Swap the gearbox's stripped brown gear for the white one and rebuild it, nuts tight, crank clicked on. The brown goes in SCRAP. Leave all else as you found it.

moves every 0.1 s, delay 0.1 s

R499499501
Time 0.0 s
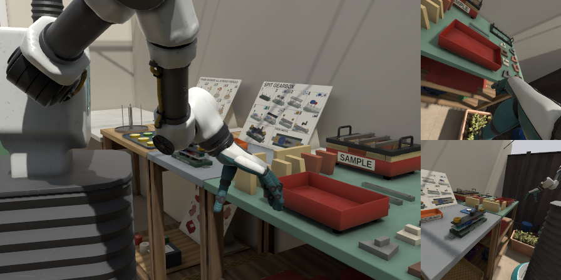C512 R518574443500600500598500521096t515488623i521606624m504606625r487607622l472604602e482470380

hold
Ri501500500r500489501l500498501
Ri502500500m501500500r500458494l502476507
Ri502500500m502500500r502437467l506446496
Rm502500500r503449447l507439468
Rr502477457l505462455
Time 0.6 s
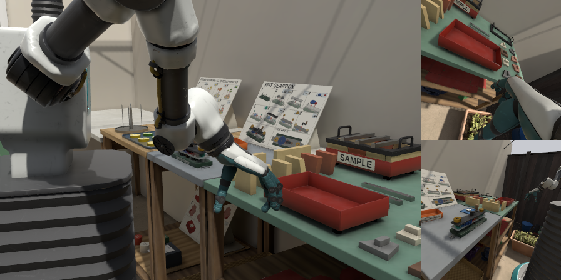C512 R518574443500600500598500521096t515488623i523605624m505606625r488562613l474577609e482470380

Rl501489465
Rr500500496l500500486
Rt500501500i501499500m500499500r500501495l500501494
R500498502t500512501i500485501m500488500
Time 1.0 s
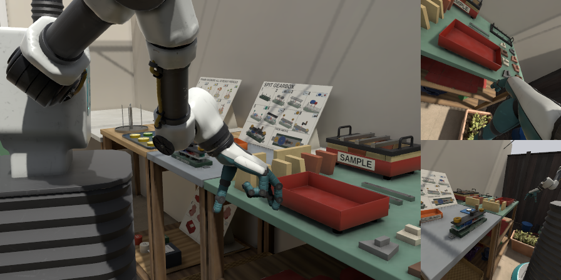C512 R518574443500600500598500521096t515488623i523606624m506606625r490539571l478538563e482470380

R501498502i500485501
Rt500514501i500487500m500488500
R501499501t500512500i500489500m500488500
R500499501t500513500i500488500m500488500
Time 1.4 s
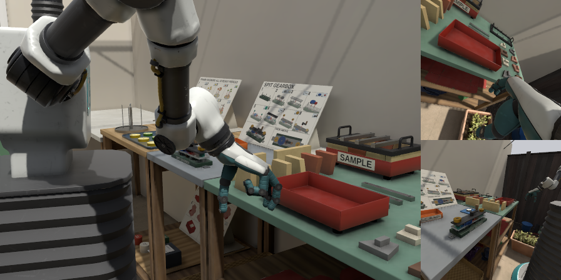C512 R518574443500600500598500521077t515500624i523590625m506594625r490540566l478539560e482470380

Rt500513500i500488500m500488500
Rt500512500i500489500m500488500
Rt500510500i500495500m500489500
Rt500502500i500496500m500495500
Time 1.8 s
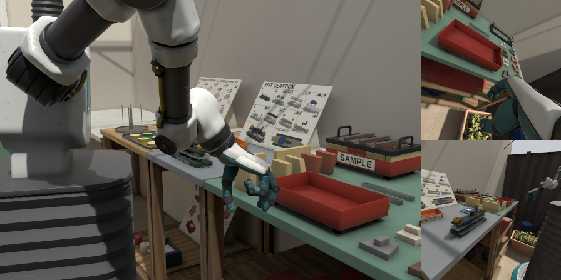C512 R518574443500600500598500521050t515514624i523577625m506581625r490540566l478539560e482470380

R499498502t500502500m500497500
R498497502t500503499i500497499m500497499l501500499
Rt501516497i499492499m500492498r500500497l501500497
Rt500506499i500497500m500497499r500500499l500500499
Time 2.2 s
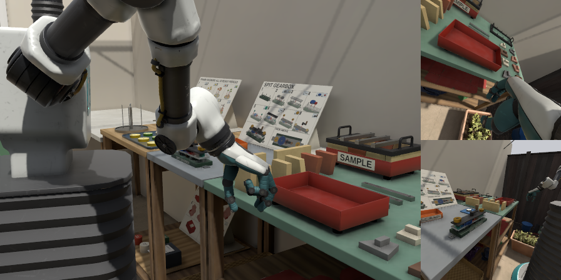C512 R518574443500600500598500521038t515520624i523572625m506573625r490540566l478539560e482470381

Rt501513497i500494499m500494498r500500498l500500498
Rt499492502i501505501m500504502r500500502l500500502
Rm500504502 B500501501
B499504506
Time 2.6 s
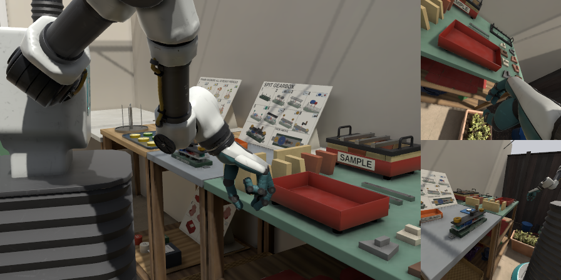C512 R518573443500600500598500521020t516532622i523566625m506567624r490540564l479539558e482470380

Rm500502500 B498509515
R499498503 B496515525
B493522535
B491529545
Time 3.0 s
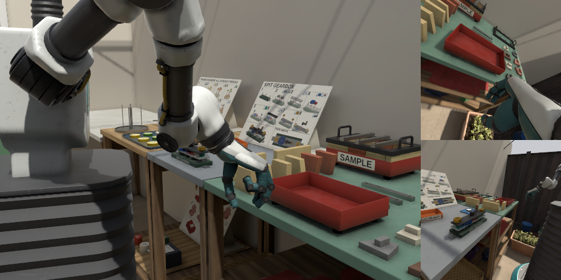C512 R518573450500600500597500525035t514522625i524571626m506571625r490540566l479539560e484469387

B490534554
B489539562
B487543569
B485546575
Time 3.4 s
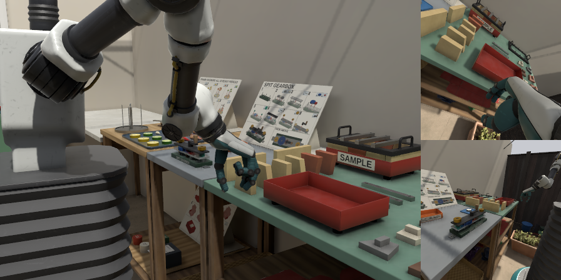C512 R513573479500600500592500539035t514522625i524572626m506572625r490540566l479539560e489469411

B483549580
B483551583
B483553585
B482553585
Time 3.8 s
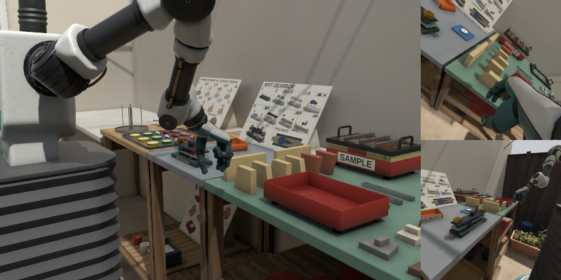C512 R498573519500600500581500558035t514522625i524572626m506572625r490540566l479539560e490469447

B482552584
B483550581
B484548579
B486545573
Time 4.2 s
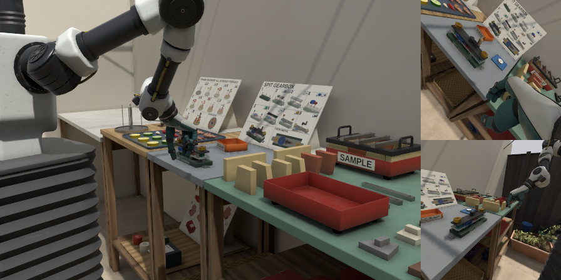C512 R472573557500600500565500576035t515522625i524572626m506572625r490540566l479539560e482470485

B487542568
B488538561
B490532552
B492527544
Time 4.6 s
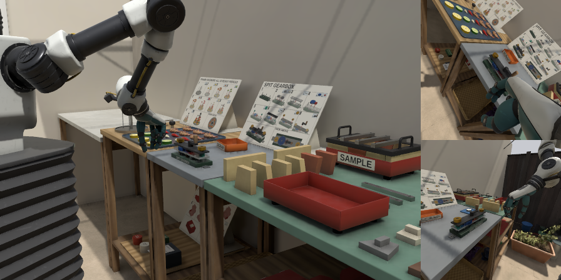C512 R448573581500600500550500586035t515522625i524572626m506572625r490540566l479539560e469470514

B494521534
B496515524
B498509514
hold
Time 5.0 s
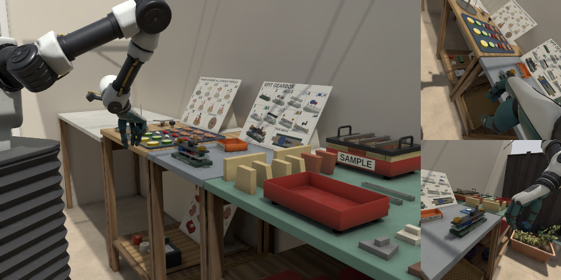C512 R429573595500600500539500592035t515522625i524572626m506572625r490540566l479539560e460470528

hold
hold
hold
hold
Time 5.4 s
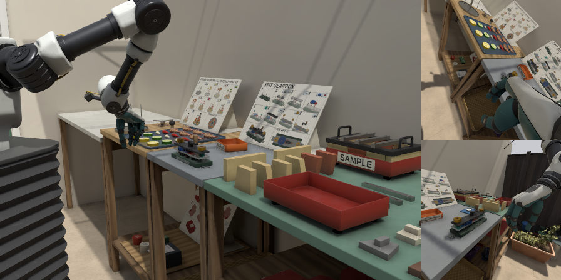C512 R428573595500600500538500592035t515522625i524572626m506572625r490540566l479539560e459470530

hold
R498493500e501498496
R499485500e500488496
R499475500e499479495
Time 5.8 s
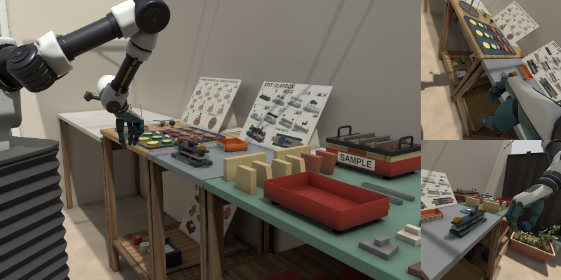C512 R427573596500600500538500592035t515522625i524572626m506572625r490540566l479539560e459469530

R499471500e498474495
R499473499e499475496
R499477500e499477500
R499485500e500482504
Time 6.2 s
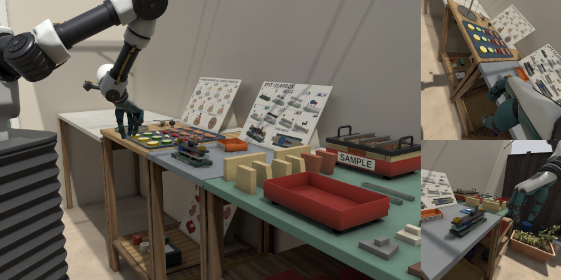C512 R428563595500600500538500592035t515522625i524572626m506572625r490540566l479539560e457459529

hold
hold
hold
hold
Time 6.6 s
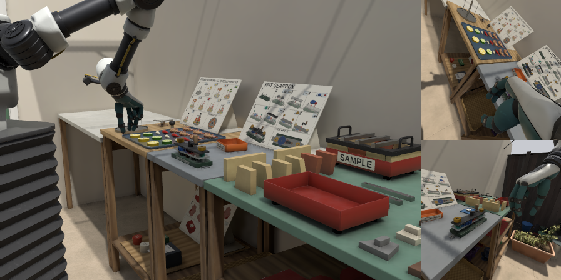C512 R428560595500600500538500592035t515522625i524572626m506572625r490540566l479539560e457454531

hold
hold
R499498501
R502496502501501499500
R506493504502501498500
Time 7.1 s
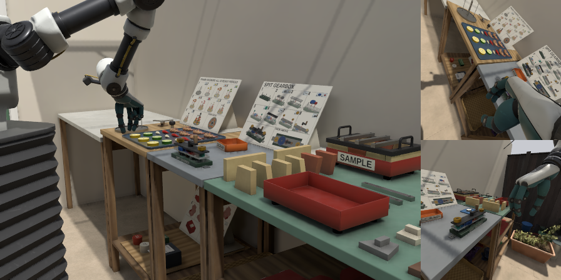C512 R428560595500600500538500592035t515522625i524572626m506572625r490540566l479539560e457454531

R511490506504501497500
R516487508505502496500
R520484509506503495500
R525480510507504494500
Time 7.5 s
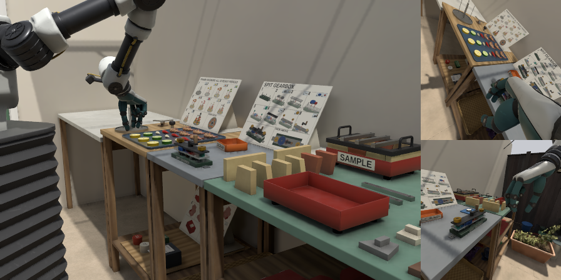C512 R432557598503600504540495592035t515522625i524572626m506572625r490540566l479539560e458455527

R529478510508504493500
R534475510509505492500
R538472509510506491500
R541470506510508491500
